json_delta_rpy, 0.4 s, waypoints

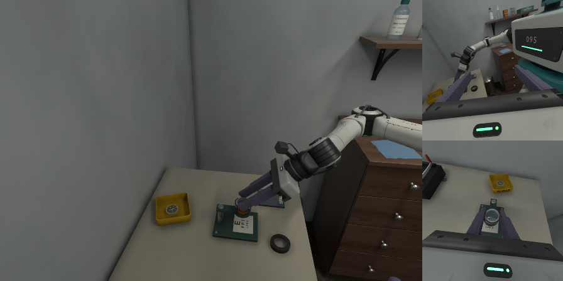R 562 -319 932, 72 -6 -70, -8 -100 0, 41. L 337 58 1120, -31 -93 -22, -94 33 -8, 128. Camera 615 218 1448, 6 -86 -51, -100 -6 -2

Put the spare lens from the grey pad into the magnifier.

{"right": {"position": {"x": -0.4, "y": -0.1, "z": -1.4}, "rotation": {"roll": 0.1, "pitch": 0.2, "yaw": 0.0}, "grip": 0.42}, "left": {"position": {"x": 0.2, "y": -0.1, "z": 0.0}}}
